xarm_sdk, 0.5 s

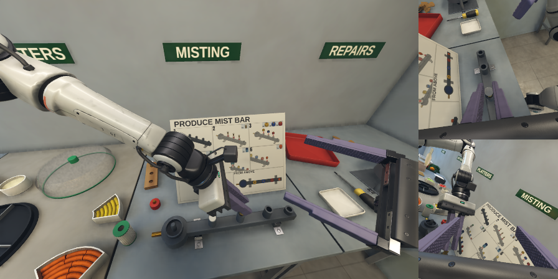R 396 -109 291, 38 92 -7, 85 -32 43, 128. L 379 -17 130, 19 -60 -78, -95 -30 0, 19. Base. Head 15 36. Camera 155 23 504, 78 21 -59, 26 -96 0
right.set_servo_cartesian([396.0, -108.6, 290.9, 99.4, -64.5, 149.2])
right.set_gripper_position(850)
left.set_servo_cartesian([378.6, -16.7, 130.5, 179.7, -39.1, -72.2])
left.set_gripper_position(129)
base.move(0.0, 0.0, 0.0)
head.move(15.2, 35.9)

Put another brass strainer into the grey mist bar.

right.set_servo_cartesian([395.9, -108.7, 290.9, 99.3, -64.5, 149.2])
left.set_servo_cartesian([378.3, -16.6, 104.7, 179.7, -39.0, -72.2])
left.set_gripper_position(110)
base.move(-0.2, -0.1, 0.0)
